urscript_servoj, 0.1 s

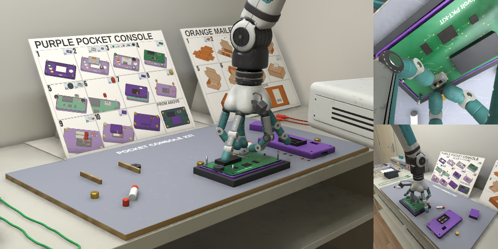R joints -23 28 128 0 25 4, 433 156 47, 0 0 -100, 95 31 0, 19, tips 0 -17 133, 112 -36 130, 10 14 133, -10 14 133, -106 -35 136. Torso joints 709. Base. Camera -617 859 424, 86 -45 -25, -46 -89 2
servoj([-0.3935, 0.4838, 2.2263, 0.0037, 0.4315, 0.0773])
rq_move(224)
set_thumb([0.000, -0.017, 0.133])
set_index([0.112, -0.036, 0.130])
set_middle([0.010, 0.014, 0.133])
set_ring([-0.010, 0.014, 0.133])
set_little([-0.106, -0.035, 0.136])
set_torso([0.709])
set_base([0.000, 0.000, 0.0000])

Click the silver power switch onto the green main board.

servoj([-0.3969, 0.4757, 2.2469, 0.0039, 0.4200, 0.0808])
set_thumb([0.000, -0.018, 0.133])
set_index([0.112, -0.036, 0.129])
set_ring([-0.011, 0.014, 0.133])
set_little([-0.110, -0.036, 0.132])
set_base([0.000, 0.000, -0.0001])
